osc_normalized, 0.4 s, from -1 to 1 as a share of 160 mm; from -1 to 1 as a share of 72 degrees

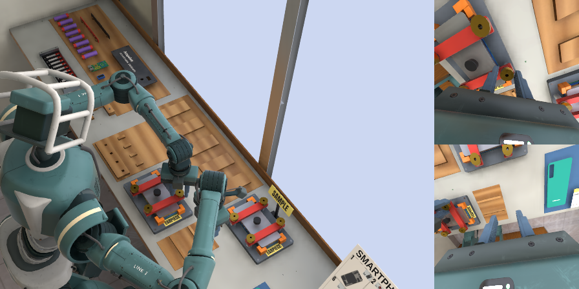R 353 -311 173, 0 -1 -100, -1 -100 1, 40. L 385 -91 48, 0 0 -100, 78 -62 0, 34. Base. Camera -154 -991 1545, 39 51 -77, 84 -55 5

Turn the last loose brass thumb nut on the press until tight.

[0.000, 0.000, 0.000, 0.000, 0.000, 0.000, 0.27, 0.001, 0.003, 0.000, 0.001, 0.000, 0.292, 0.60, 0.000, 0.000, 0.000]
